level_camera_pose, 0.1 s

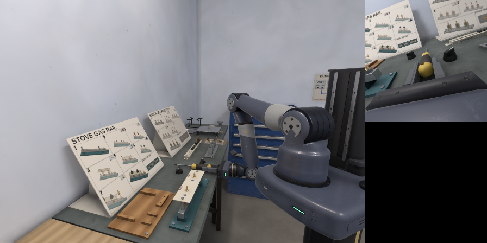R 110 421 875, -93 5 36, 36 0 93, 32. Base. Camera 438, 0 20 98, 100 2 0
R528605469407505536536500593032 B500500500

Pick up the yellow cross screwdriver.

R528603469407505536536500593000
